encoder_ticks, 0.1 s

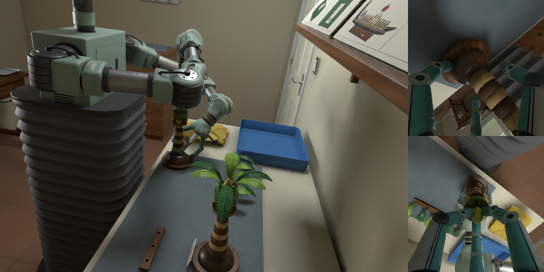R joints 86 -7 -73 102 -139 137 143, 336 115 264, -5 -1 -100, -8 100 -1, 19, tips 0 -16 146, 17 10 147, -14 9 146. L joints 66 39 -86 98 -101 100 -66, 352 127 74, -55 -32 -77, 10 -94 32, 99, tips 0 58 146, 49 -29 147, -49 -29 147. Torso joints 426. Base. Camera 570 -909 648, -12 89 -43, 98 18 10
3028,1970,1219,3210,465,3610,3671,19,0,-16,146,17,10,147,-14,9,146,2800,2492,1066,3165,896,3187,1297,99,0,58,146,49,-29,147,-49,-29,147,426,0,0,2048

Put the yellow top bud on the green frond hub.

3027,1970,1219,3211,464,3611,3682,23,0,-19,146,19,11,146,-17,10,146,2796,2491,1065,3160,898,3187,1290,106,0,58,146,58,-33,147,-50,-29,147,426,0,0,2048
